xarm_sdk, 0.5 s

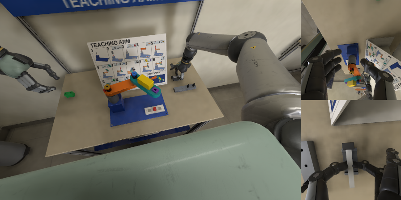R 649 -355 840, 1 15 -99, 100 -1 1, 6, tips 0 -15 128, 23 90 139, 0 9 129, -23 91 138. L 518 349 1112, -9 -39 -91, 98 -21 0, 48, tips 0 34 145, 23 -32 147, 0 -32 147, -23 -32 147. Base. Camera 122 -14 1482, 49 -11 -86, -22 -98 0
right.set_servo_cartesian([648.9, -354.9, 839.6, 179.7, -8.8, 89.7])
right.set_gripper_position(43)
right.move_thumb(0.0, -14.5, 127.8)
right.move_index(23.0, 90.2, 138.9)
right.move_middle(0.0, 9.5, 129.4)
right.move_ring(-23.0, 91.2, 138.3)
left.set_servo_cartesian([517.8, 349.4, 1112.1, 180.0, 23.8, 77.7])
left.set_gripper_position(325)
left.move_thumb(0.0, 34.1, 145.3)
left.move_index(23.0, -31.9, 147.0)
left.move_middle(0.0, -31.9, 146.8)
left.move_ring(-23.0, -31.8, 146.9)
base.move(0.0, 0.0, 0.0)

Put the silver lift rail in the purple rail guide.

right.set_servo_cartesian([648.3, -354.2, 854.2, 179.8, -8.8, 89.7])
right.set_gripper_position(0)
right.move_thumb(0.0, -6.9, 123.6)
right.move_index(23.0, 81.5, 143.7)
right.move_middle(0.0, -3.0, 122.0)
right.move_ring(-23.0, 83.3, 143.1)
left.set_servo_cartesian([517.6, 349.4, 1112.2, 179.9, 23.9, 77.7])
left.set_gripper_position(328)
left.move_thumb(0.0, 34.8, 145.4)
left.move_index(23.0, -32.0, 147.0)
left.move_middle(0.0, -32.0, 146.8)
left.move_ring(-23.0, -32.0, 146.8)
